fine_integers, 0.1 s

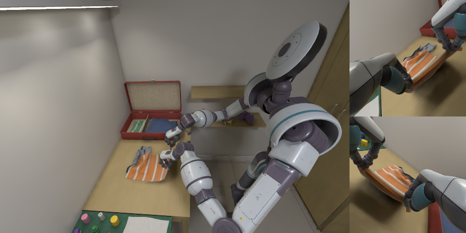R 599 -186 154, 10 1 -99, 99 14 10, 0, tips 19 49 153, 30 57 153, 6 64 155. L 607 10 156, 9 -3 -100, -97 24 -9, 0, tips 21 -49 153, 31 -60 154, 6 -63 154. Base. Camera 441 740 1056, 10 -82 -56, -99 -9 -6
59934,-18625,15449,20183,23165,1144,0,1903,4869,15281,2980,5742,15313,603,6364,15478,60699,1023,15634,-19039,24323,-1163,0,2075,-4942,15316,3058,-5977,15386,613,-6317,15438,0,0,0

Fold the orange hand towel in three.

58068,-18918,13043,20306,23314,688,0,2490,7557,14131,2849,4253,14605,679,5366,14969,58761,1056,13131,-19108,24415,-821,0,2435,-7711,14144,2816,-4355,14653,663,-5466,14986,9,0,1
